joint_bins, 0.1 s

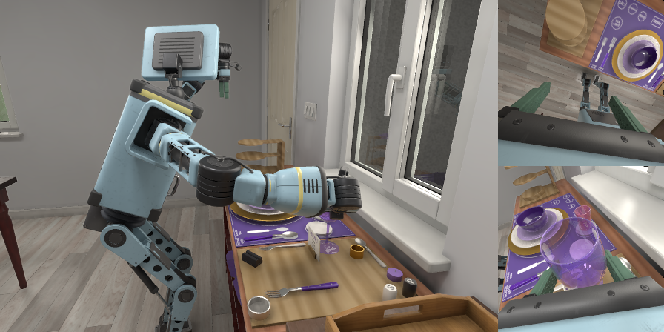R joints 85 73 -66 68 -40 72 -88, 538 -466 146, 31 76 -57, 93 -38 0, 78. L joints 159 50 -86 107 131 -115 68, 355 246 470, 0 0 -100, 0 -100 0, 110. Torso joints 413. Base. Camera 79 -1151 524, 27 92 -29, 96 -28 -1

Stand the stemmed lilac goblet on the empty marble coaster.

129 129 128 129 127 128 130 157 128 128 128 128 128 128 128 255 128 128 128 128
